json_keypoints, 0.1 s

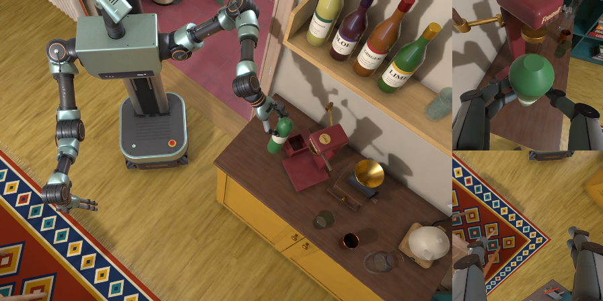R 657 -237 840, 0 0 -100, 0 100 0, 126, tips 0 -75 146, 12 74 147, -12 74 147. L 484 598 1143, 33 58 -75, 87 -49 0, 45, tips 0 35 145, 12 -30 147, -12 -25 146. Camera 1045 302 2383, -36 6 -93, 9 100 3
{"right": {"points": [657.1, -236.6, 960.2, 656.9, -310.0, 840.3, 656.9, -163.9, 840.0], "thumb": [0.0, -74.9, 145.6], "index": [11.5, 73.6, 146.7], "middle": [-11.5, 73.6, 146.7]}, "left": {"points": [443.9, 528.5, 1232.8, 512.0, 581.5, 1143.3, 455.2, 613.7, 1142.9], "thumb": [0.0, 34.8, 144.9], "index": [11.5, -30.5, 146.5], "middle": [-11.5, -24.8, 145.7]}}

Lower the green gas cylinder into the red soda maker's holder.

{"right": {"points": [656.9, -236.9, 960.2, 656.4, -310.1, 840.3, 656.6, -164.0, 840.1]}, "left": {"points": [446.5, 568.6, 1234.4, 499.3, 634.3, 1145.4, 452.4, 652.6, 1145.3], "thumb": [0.0, 1.3, 133.0], "index": [11.5, -0.4, 136.2], "middle": [-11.5, -2.7, 138.6]}}
